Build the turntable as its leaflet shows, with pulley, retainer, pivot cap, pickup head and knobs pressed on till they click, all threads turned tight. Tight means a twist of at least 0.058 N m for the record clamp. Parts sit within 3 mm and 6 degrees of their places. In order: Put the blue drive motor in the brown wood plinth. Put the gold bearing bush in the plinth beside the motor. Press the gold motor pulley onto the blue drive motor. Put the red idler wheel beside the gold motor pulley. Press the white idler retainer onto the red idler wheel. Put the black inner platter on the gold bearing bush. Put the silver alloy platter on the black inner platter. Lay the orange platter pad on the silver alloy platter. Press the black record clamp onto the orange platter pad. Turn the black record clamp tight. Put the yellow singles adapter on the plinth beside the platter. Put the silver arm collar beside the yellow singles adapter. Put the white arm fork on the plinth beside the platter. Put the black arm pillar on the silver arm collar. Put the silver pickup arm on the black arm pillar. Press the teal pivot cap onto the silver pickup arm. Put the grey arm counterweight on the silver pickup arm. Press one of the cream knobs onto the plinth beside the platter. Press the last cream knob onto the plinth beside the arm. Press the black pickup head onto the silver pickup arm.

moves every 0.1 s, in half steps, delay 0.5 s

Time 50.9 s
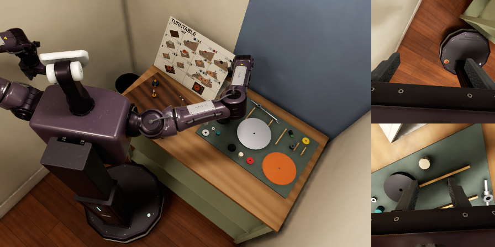C562 R579804449500600500584500554050e555711383 L346777449500600500599500485110e316668391

B502507447
B502508438
B502509432
B503509429
B503509430
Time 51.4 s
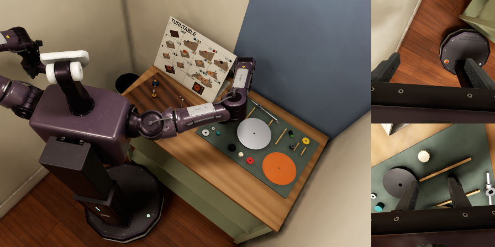C562 R582804444500600500586500551050e555711379 L349777452500600500598500482110e317668395

R498498500 B503508435
B502507443
B502506454
B501504467
